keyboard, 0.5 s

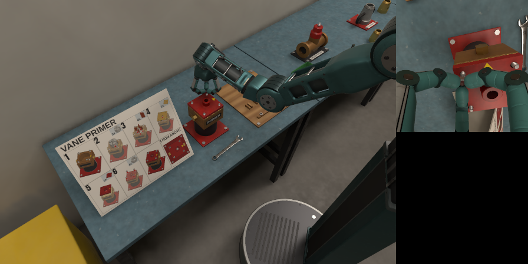R 18 787 831, 1 100 0, -5 0 -100, 8, tips 0 -12 136, 11 6 136, -11 6 136. Base. Camera 950, -2 78 62, 100 2 0

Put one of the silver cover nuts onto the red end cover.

> d1 f8 s2 x8
